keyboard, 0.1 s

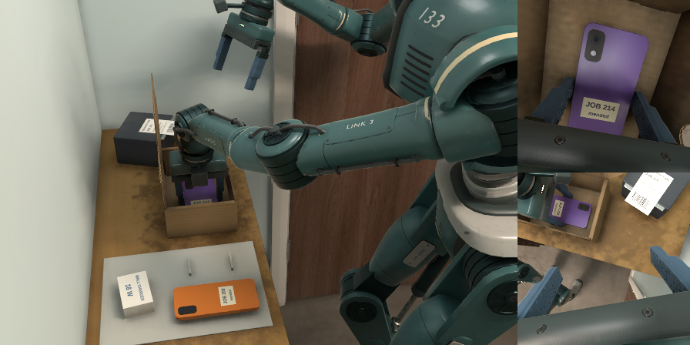R -54 595 1182, -34 90 -26, -61 0 80, 110. L -126 793 1003, -2 98 18, 99 -1 16, 72. Base. Camera 1571, 0 59 81, 100 0 0

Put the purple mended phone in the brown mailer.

L> z9
